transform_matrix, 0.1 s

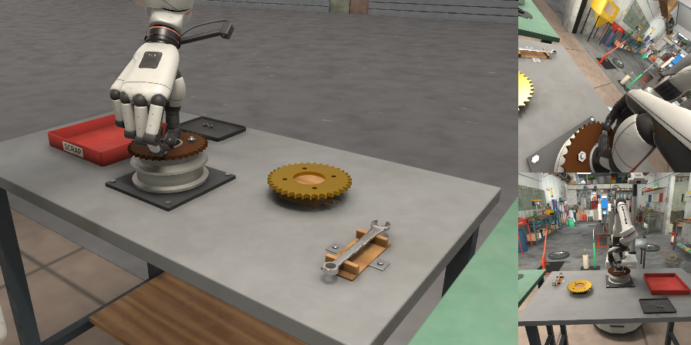R 531 -22 80, 0 0 -100, -86 -51 -1, 0, tips 25 50 154, 26 82 156, 9 62 103, -14 57 92, -30 56 83. Base. Camera 18 -751 409, 66 64 -39, 69 -73 -1
matrix: 0.506 -0.862 0.004 0.531 -0.862 -0.506 0.004 -0.022 -0.002 -0.005 -1.000 0.080; gripper: 0.000; thumb: 0.025 0.050 0.154; index: 0.026 0.082 0.156; middle: 0.009 0.062 0.103; ring: -0.014 0.057 0.092; little: -0.030 0.056 0.083
base: 0.000 0.000 0.000

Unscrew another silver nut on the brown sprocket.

matrix: 0.833 -0.553 0.005 0.530 -0.553 -0.833 -0.003 -0.023 0.006 0.000 -1.000 0.081; thumb: 0.025 0.055 0.152; index: 0.027 0.077 0.154; middle: 0.009 0.062 0.099; ring: -0.014 0.057 0.088; little: -0.029 0.057 0.079
